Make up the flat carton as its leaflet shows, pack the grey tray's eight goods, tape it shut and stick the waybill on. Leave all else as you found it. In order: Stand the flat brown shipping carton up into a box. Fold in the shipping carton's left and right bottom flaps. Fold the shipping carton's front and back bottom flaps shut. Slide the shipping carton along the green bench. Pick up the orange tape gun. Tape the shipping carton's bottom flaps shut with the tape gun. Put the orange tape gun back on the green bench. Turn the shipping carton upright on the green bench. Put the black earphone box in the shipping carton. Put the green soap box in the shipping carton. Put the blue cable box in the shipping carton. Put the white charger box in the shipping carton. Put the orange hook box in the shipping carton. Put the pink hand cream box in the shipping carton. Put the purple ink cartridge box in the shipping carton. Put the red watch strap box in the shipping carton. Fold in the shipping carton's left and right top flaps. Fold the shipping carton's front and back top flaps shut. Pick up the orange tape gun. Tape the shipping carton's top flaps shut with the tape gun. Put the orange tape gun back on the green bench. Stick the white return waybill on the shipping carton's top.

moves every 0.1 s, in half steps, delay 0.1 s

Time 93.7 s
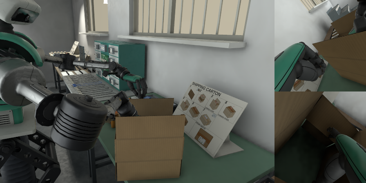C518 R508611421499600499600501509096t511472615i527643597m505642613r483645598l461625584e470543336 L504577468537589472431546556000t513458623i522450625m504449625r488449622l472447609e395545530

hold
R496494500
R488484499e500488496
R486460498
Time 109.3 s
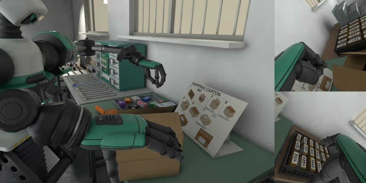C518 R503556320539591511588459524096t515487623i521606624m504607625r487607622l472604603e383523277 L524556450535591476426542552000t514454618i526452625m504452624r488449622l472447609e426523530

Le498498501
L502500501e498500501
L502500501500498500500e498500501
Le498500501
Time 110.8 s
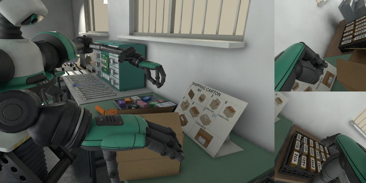C518 R503556320540591511588459524096t515487623i521606624m504607625r487607622l472604603e383524277 L526557460539590478421545542000t514454618i526451625m504451624r488449622l472447609e421516531

R511522544505466497500t500509501i500493500m500494500r500496500l500495502 L446530430503564505500e541354438
R515526545505462497500t500507500i500495500m500494500r500496500l500495502e537506500 L440552453499564510500i500499500
R516526548505462497500t500507500i500494500m500494500r500496500l500495502e541522501 L459542514497540505500e506492493
R514524555505462495500t500506500i500494500m500494500r500496500l499494502 L475524541492526498500e491518512
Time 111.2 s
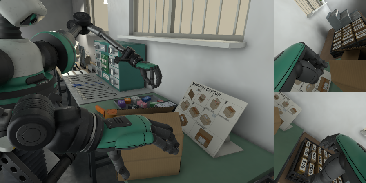C518 R504560328537590522580457542083t515499624i521596625m504599625r488601622l473594607e389525277 L519560455532590469436545563000t514454618i526452625m504451624r488449622l472447609e424490522

R511526561505458495500t500507500i500494500m500494500r500496500l499495501 L475522539493526496500i501498501e496520514
R512528557505460495500t500507500i500494500m500495500r500496500l499497500 L477530531493526496500
R514524549503462497500t500506500i500494500m500495500r500496500l499501499 L481530524495526497500
R514528549503462497500t500505500i500494500m500495500r500496500l499503498 L480532520494526498500
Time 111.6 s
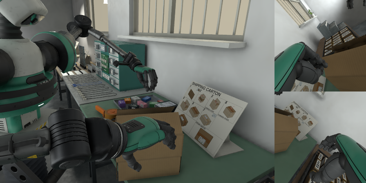C518 R507565341531588535564453561066t515508624i521588625m504591625r488595622l473583611e400531278 L513566462527587459451549572000t514454619i526451625m504451624r488449622l472447609e423494524

R516526550505462497500t500504500i500494500m500495500r500496500l499504498 L480532522494528498500
R513526553505462497500t500504500i500495500m500495500r500496500l499504498 L478534521494528498500
R513524553505462497500t500504500i500495500m500495500r500495500l499508498 L478536519497526497500
R513524553503462497500t500504500i500495500m500495500r500495500 L479540515497526497500i499500500
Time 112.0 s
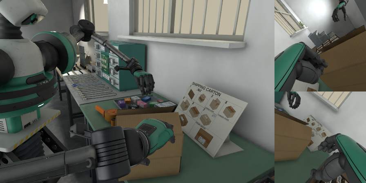C518 R510571352521586546543450575054t515514624i521580625m504585625r488590622l473583611e413539282 L508573466519585450467553578000t514454619i526451625m504451625r488449622l472447609e426500526

R515524552503462497500t500503500i500495500m500495500r500495500 L481546509495524497500
R515526552505462497500t500503500i500496500m500495500r500495500e569522545 L482552506496520499500
R515526552505462497500t500503500i500496500m500495500r500495500 L486558498496518499500
R515524552503464497500i500496500m500495500r500495500 L492564492498514499500
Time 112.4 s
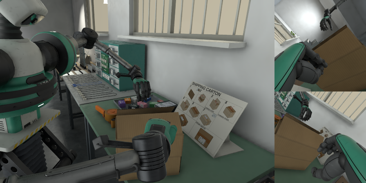C518 R512577364509584553519446582044t515518624i521574625m504578625r488584622l472590609e428546291 L504582469512583445482556581000t514454619i525450626m504451625r488449622l472447609e429512528

R515528554503464497500t500503500i500496500m500496500r500495500 L495568486498508499500i500501500
R512540555503466497500i500496500m500496500r500495500 L501574480
R509560554503472497500t500503500i500496500m500496500r500495500 L505574472
R504582549501482498500t500503500i500496500m500496500r500495500 L507568467
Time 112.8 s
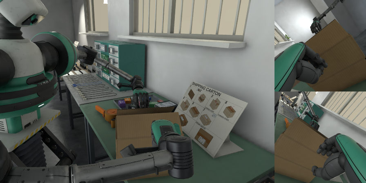C518 R515584375496582557495443582035t515521624i521569625m504573625r488577622l472590609e442550305 L502598466508582443488558581000t514454619i526451625m504451625r488449622l472447609e426538529

R501598544498492499500t500503500i500496500m500496500r500495500e522530559 L505554464
R498602541t500503500i500496500m500496500r500495500e515530554 L503536464i499501500
R492584554t500503500i500496500m500496500r500495500e508530548 L505520458
R488554577t500503500i500496500m500496500r500494500e506526541 L506510448
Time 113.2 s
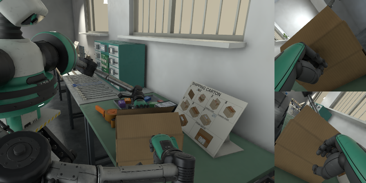C518 R515604386491582557488443581026t515524624i521564625m504568625r488571622l472590609e448557319 L504610458508582443488558581000t514454619i526450626m504451625r488449622l472447609e427552524

R489526572t500503500i500496500m500496500r500494500 L505502456
R492510539t500503500i500496500m500496500r500494500 L504500478t495504501
Rt500503500i500496500m500497501r500494500 L501500482t495503500
Rt500503500i500495500m500498501r500494500
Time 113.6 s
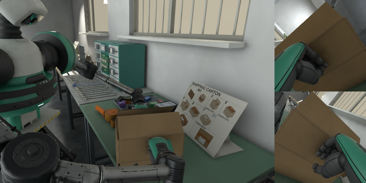C518 R514610396494581558491442581016t515528624i521559625m504559624r488563622l473580611e448561324 L505611452509581442488558580000t514456619i525452625m504455624r488451621l472447609e428556522

Rt500504500i500495500m500497501r500494500 L502502484504502501500
R490508522t500504500i500495500m500497501r500494500 L502500486t495502500
R490502529495492503500t499504500i500495500m500496500r500494500 L506494493504504501500m499494501
R492496537495494503500t499504500m500495500r500495500 L512488503504506501500t495502500m499494502
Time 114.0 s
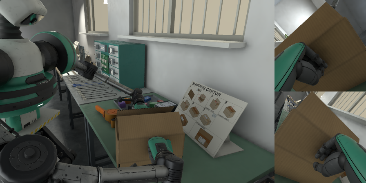C518 R514610396495581559491441580007t516532624i521553626m504555625r488556622l472578612e448561323 L505611452510581442488559580000t514457619i525452625m504456624r488451621l472447609e427556523

R495496550496498501500t500504500 L522488518506510502500
R494498561496502501500t500504500 L527492532506514502500
R493500566496502501500t500504500 L529496539503516503500m499493502
R494502569496504501500t500504500 L531498541501516502500t496502500
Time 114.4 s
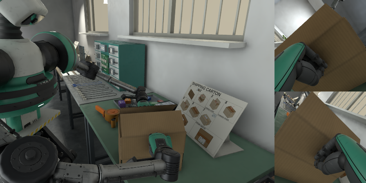C518 R515609402497581558496442581000t515537624i521550626m504551625r488551622l470575612e447562323 L509609458507581442492558581000t514458618i525452625m504456624r488452620l472447609e431556521

R494502569498504501500t500505500e510500523 L533498540502516501500
R495504567498504501500t500503500l503514497 L532500537504516501500
R495508557498500499500t501510497i500494498m500497499 L526506527504514501500i499500500
R493514544498498499500t502515494i499491496m500496498l503513497 L519510515
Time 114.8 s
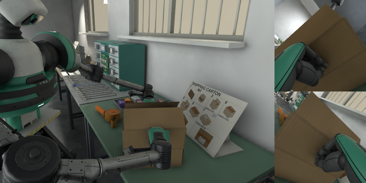C518 R516609413503581558503442581000t515540625i521551626m504550625r488551622l470575612e448563326 L515609469501581442499558581000t515458618i524452625m504457623r488453620l472447609e439560516

R491516518t501506497i500496498m500499499 L510510515502506501500
R489514493t501502499i500498499l502512498 L505506522i500501500
R494496469t501502499i500497499l502509498 L503494536t496503501
R496474451 L502474548m499496502
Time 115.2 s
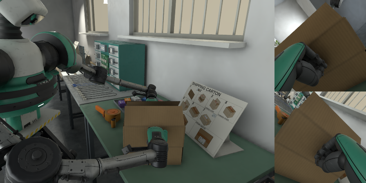C518 R515611416504581558504441581000t515542624i521551626m504549624r488551622l471583610e447565327 L517611474499581441502559581000t514457618i524452625m504453624r488449622l472447609e445561511

R497440450498498501500e497466450 L501440550t499497499i499502499m499500500
R495410455e498456444 L499410541t502480492i498510496m500506497
R496396460499500502500l500499500e494454445 L501398535502500501500t506468484i497517492m501510494
R495400457499504502500e488456443 L501400529502498501500t505471485i496513493m502510494
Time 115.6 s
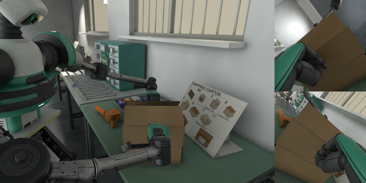C518 R515599406503582557503443582000t515541624i521551626m504549624r488551622l472587609e446559317 L518599484499582442503558582000t511455617i524456623m502450626r488449622l472447609e445555515

R492408442499514502500e474456433 L504408516502490501500t503485492i498507496m503508495
R490420429499522504500l500499500e456458424 L504420499501482502500t502495498i502504498m503506497
R486438420497530503500 L503436480503476503500t501502503i504499500m503505498
R485456415497534503500 L504456468503472503500t500510506i504495501m502505498
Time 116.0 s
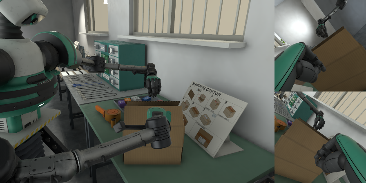C518 R514580394507583556512444582000t515541624i521551626m504549624r488551622l472586609e440549302 L519580488502583444496556583000t511447615i520459622m501446627r488449622l472447609e440546522

R485468415497536503500 L506466462504470501500t498513506i501492501m501503498
R486474418497538503500l500499500 L508472461504468501500t497513505i501494502
R486476420497538505500e429456448 L507476458503468503500
R486476420497538505500e431454457 L507476458503470503500i502496502
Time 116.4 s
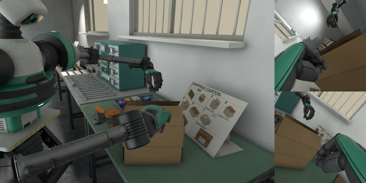C518 R511572375520585549535447577000t515541624i521551626m504549624r488551622l472585609e425542288 L520572480512585449478553582000t513448617i523455622m503447627r488449622l472447609e431533528

R486476418497538503500e431456465 L509478459504470501500t496512504i502496502
R486476418495536503500 L509476459504468501500m501504498
R486476420495536503500l500499500 L509478459505468503500
R486476420495538503500 L508476461506470502500
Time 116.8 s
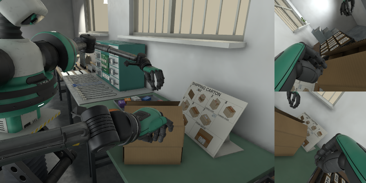C518 R509567357530587540557450566000t515541624i521551626m504549624r488551622l472584609e409532280 L522566471521587455459550576000t511457621i524452624m503448626r488449622l472447609e426516530

R488476420497538505500 L508476461504470501500t499496498i499502499m501503498
R487474422497538505500 L509476459504468501500t501480491i497510496m501507497
R488476420495538503500 L509476459506470502500t502473486i497514493m501509495
R488476420495538503500 L507474458506470502500t501485492i497506497m500507496
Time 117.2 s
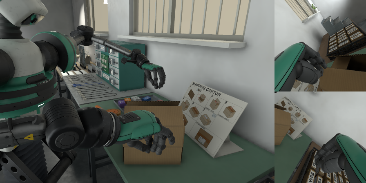C518 R506561339537589527575454548000t515541624i521551626m504549624r488551622l472583609e395527277 L524562462529589464441546566000t510456620i524455623m504449625r488449622l472447609e425505528

R488476420497538505500 L507474458504470501500t500496498i501499501m501506497
R489478425497536505500 L509476459504472501500t501505501i503494503m501504498
R492486450497522503500 L505484472504482501500t500508503i502493503m501503499
R499494481
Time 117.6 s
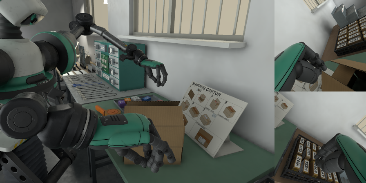C518 R504557322541590513586457527000t515541624i521551626m504549624r488551622l472583609e385524277 L526556454534590474427543554000t509454619i521457622m503447626r488449622l472447609e428489520

R501498498500502500500 Li500497501
R501498504t500503499 L501500502498500499500t499502500
Lt501488495i499507498m501505498
Lt503473486i498515493m501509495
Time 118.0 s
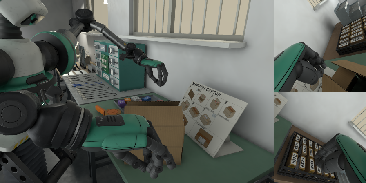C518 R504556319541591511587458524000t515541624i521551626m504549624r488551622l472583609e384524277 L526556453535591476426542552000t509460621i522451624m503449626r488449622l472447609e429486518

L501498498t504469482i497517491m501511494
L507494498499498496500t502480489i499509495m501510495
L513486497496496491500t503490495i501500500m503509496
L519480497493494486500t502501501i502493504m504508496e499534520
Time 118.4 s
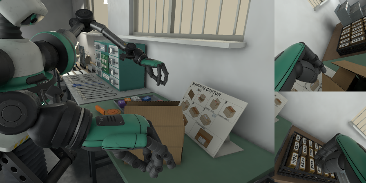C518 R503556319541591511587458524000t515541624i521551626m504549624r488551622l472583609e384524277 L527555452536590476426544551000t507448616i520464619m500445627r488449622l472447609e429487519

L525474498494492482500t501509504i502490505m502506497e499548527
L526474503494488482500t500511504i501490504e499558529
L527474507494486484500e499566529
L526480513495484486500i500497501e499574527
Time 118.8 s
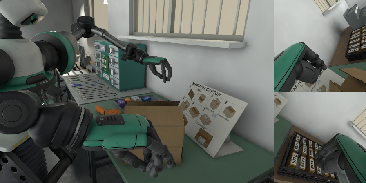C518 R504556319541591511587458524000t515541624i521551626m504549624r488551622l472583609e384524277 L533550452548584474429554544000t509454619i521455624m503447627r488449622l472447609e429496524

L522486518498482491500e500584525
R500500500 L515496521501484498500e501592519
L506506518503488503500e498596516
L496516514506492510500t499500501e497594510
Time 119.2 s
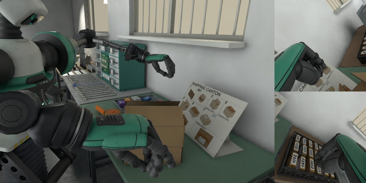C518 R504556319541591511587458524000t515541624i521551626m504549624r488551622l472583609e384524277 L538547456556580479427560534000t509459621i521452625m503449626r488449622l472447609e429513529

L488520507507500514500e500592500
L480526499506508516500e499588496
L473520491504514516500e498578491
L469524486504518516500e499570487
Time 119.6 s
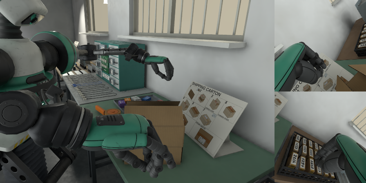C518 R504556319541590511587457524000t515541624i521551626m504549624r488551622l472583609e384524277 L535551457549586482422552536000t509459621i521452625m503449626r488449622l472447609e429533529

L471514484503520511500e500558485
L473512485502520509500e500550485
L477508486500518506500e499538489
L484502490499512504500e500522492
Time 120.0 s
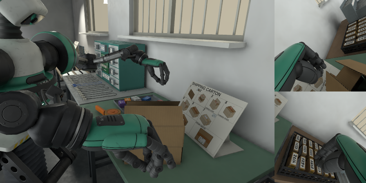C518 R504556319541591511587458524000t515541624i521551626m504549624r488551622l472583609e384524277 L529555454538590478423543547000t509459621i521452625m503449626r488449622l472447609e428546526

L493502496499506502500e499510496
Le501504498
L500500500
hold
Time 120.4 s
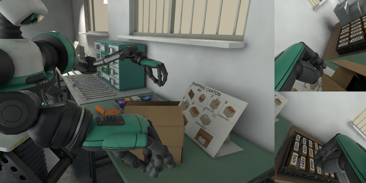C518 R504556319541591511587458524000t515541624i521551626m504549624r488551622l472583609e384524277 L526556453535591476426542552000t509459621i521452625m503449626r488449622l472447609e428550525

hold
hold
B498504503
B496509508
Lt499499500 B494514512
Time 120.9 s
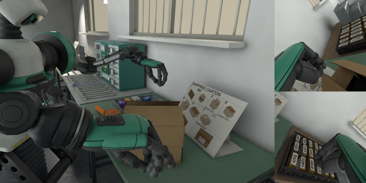C518 R504556320541591512587458524000t515541624i521551626m504549624r488551622l472583609e384524278 L526556453535591476425542551000t509459621i521452625m503449626r488449622l472447609e428550526

L498500508 B492519516
B489524520
B487529524
B485533528
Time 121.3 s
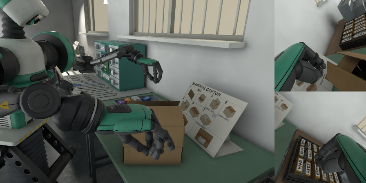C518 R506556334540591514586458528000t515541624i521551626m504549624r488551622l472583609e388524286 L522556468536591478423542548000t509459622i521452625m503449626r488449622l472447609e420550536

B484536531
B482539533
B481542535
B479544538
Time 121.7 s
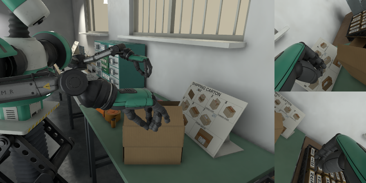C518 R507556360539591517583458536000t515541624i521551626m504549624r488551622l472583609e394524302 L511556495538591481419542541000t509459622i521452625m503449626r488449622l472447609e403550554

B479545539
B478546539
B478547540
B478547540
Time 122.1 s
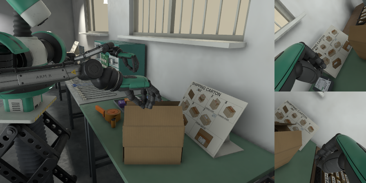C518 R505556394537591521579458545000t515541624i521551626m504549624r488551622l472583609e400524323 L494556529540591486415542531000t509459622i521452625m503449626r488449622l472447609e380550574

B479546539
B480544537
B481541536
B482539533
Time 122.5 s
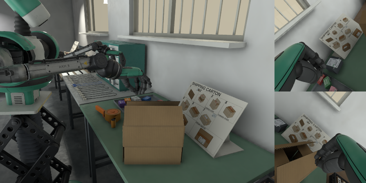C518 R499556429534591525573458554000t515541624i521551626m504549624r488551622l472583609e403524345 L472556561541591490412542521000t509459622i521452625m503449626r488449622l472447609e354550593

B483536531
B485533528
B487528524
B490524520
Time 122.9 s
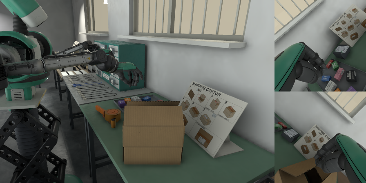C518 R492556455531591529567458561000t515541624i521551626m504549624r488551622l472583609e404524363 L452556585542591494410542512000t509459622i521452625m503449626r488449622l472447609e332550605

R504502496500500500500 B492519516
R504502496 B494514512
B496509507
hold
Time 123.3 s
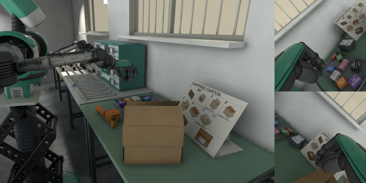C518 R487556469530591530564458564000t515541624i521551626m504549624r488551622l472583609e404524373 L441556596542591496410542508000t509459622i521452625m503449626r488449622l472447609e320550610

hold
hold
hold
hold
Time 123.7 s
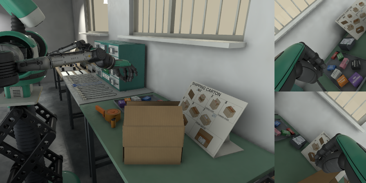C518 R487556470530591530564458564000t515541624i521551626m504549624r488551622l472583609e404524374 L440556597542591497410542507000t509459622i521452625m503449626r488449622l472447609e318550611

hold
R479522535494502506500t501501500i500500499m500503501r500503500
R461546568487504513500t500489501i500513501m500510501r500509500
R454556584485506516500t500476501i501522501m500528503r499526500l500501500
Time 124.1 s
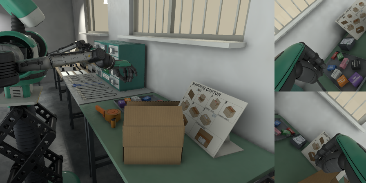C518 R485558473528592529565460565000t515541624i521551625m504550625r488552622l472583609e406524375 L440556597542591497410542507000t509459622i521452625m503449626r488449622l472447609e318550611

R455554585483506517500t500473500i500527500m500528500r500528500
R454554584485506518500r500519499
R454552581483506517500
R454554581483506517500e574520579
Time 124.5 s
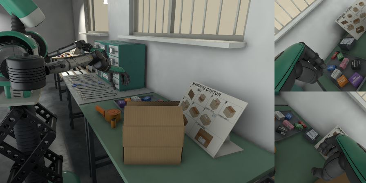C518 R475570490517597517572476565049t515515624i521578626m504579626r487580622l472584609e421529385 L440556597542591497410542507000t509459622i521452625m503449626r488449622l472447609e318550611

R454554581485504516500e568518587
R454554581486504514500
R454554581489504511500
R454554581492502509500
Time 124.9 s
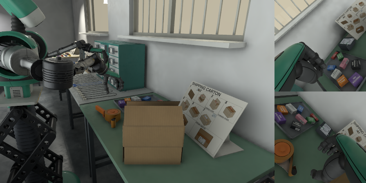C518 R464582508506600505577492564054t515512624i521581625m504581625r487581621l472584609e436534403 L440556597542591497410542507000t509459622i521452625m503449626r488449622l472447609e318550611

R452554579493502507500
R452554579494502506500e523528593
R452554579496502504500e515526593
R455554579497500503500e506530593
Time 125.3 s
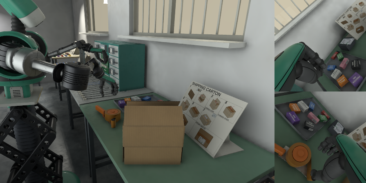C518 R454594525499600500578501562054t515512624i521581625m504581625r487581621l472584609e443541424 L440556597542591497410542507000t509459622i521452625m503449626r488449622l472447609e318550611

R454554581497500503500
R452554579
R452552579500500500500
R454554578e478530588
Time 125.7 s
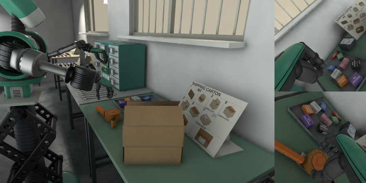C518 R443606543496600497578505562054t515512624i521581625m504581625r487581621l472584609e442548444 L440556597542591497410542507000t509459622i521452625m503449626r488449622l472447609e318550611

R458550574500500500500e472524582
R473530547
hold
hold
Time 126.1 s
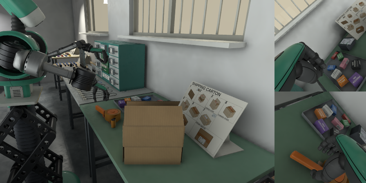C518 R435615557496600496578506562054t515512624i521581625m504581625r487581621l472584609e437553460 L440556597542591497410542507000t509459622i521452625m503449626r488449622l472447609e318549611

hold
hold
Lt499499501
R500500503
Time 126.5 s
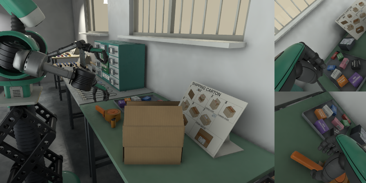C518 R435616557496600497578505562054t515512624i521581625m504581625r487581621l472584609e437553460 L440556597542591497410542507000t509459622i521452625m503449626r488449622l472447609e318549611

hold
hold
hold
R496536504500502500500t500501500i500499500m500499500r500499500l500499500
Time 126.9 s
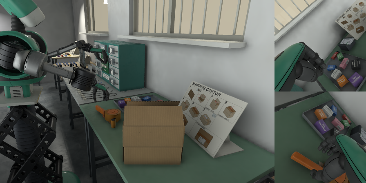C518 R435616557496600497578505562054t515512624i521581625m504581625r487581621l472584609e437554460 L440556597542591497410542507000t508458623i521452625m503448626r488449622l472447609e318549611

R492574511
R490586513500502500500e475534523
R492576511e477528520
R494558506e482524513 Lt500500499
